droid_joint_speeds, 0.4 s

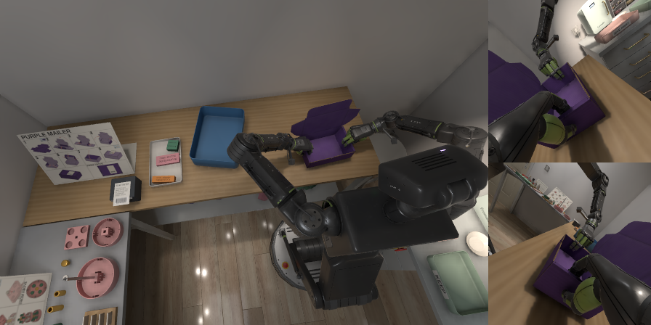R joints 76 50 -109 79 -24 52 73, 450 -176 56, -1 34 -94, -8 94 34, 14, tips 14 34 122, 22 63 125, 5 63 125, -11 43 56, -22 41 51. L joints 93 33 -135 95 0 16 73, 435 57 47, 3 -21 -98, -9 97 -21, 5, tips 14 -41 124, 24 -61 125, 7 -61 125, -10 -43 56, -22 -41 51. Torso joints 459. Base. Camera -62 403 1130, 41 -3 -91, -14 -99 -3

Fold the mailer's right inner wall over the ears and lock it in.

[-0.08, -0.03, 0.02, -0.08, 0.02, 0.02, -0.08, 1.00, -0.006, -0.030, 0.017, 0.003, 0.015, 0.005, -0.001, 0.011, 0.006, 0.000, 0.000, 0.000, 0.000, 0.000, 0.000, 0.05, 0.01, -0.02, 0.04, 0.01, 0.00, 0.02, 0.87, -0.002, 0.052, 0.017, 0.002, -0.025, 0.004, 0.000, -0.018, 0.004, 0.000, 0.000, 0.000, 0.000, 0.000, 0.000, 0.000, 0.000, 0.000, 0.000]
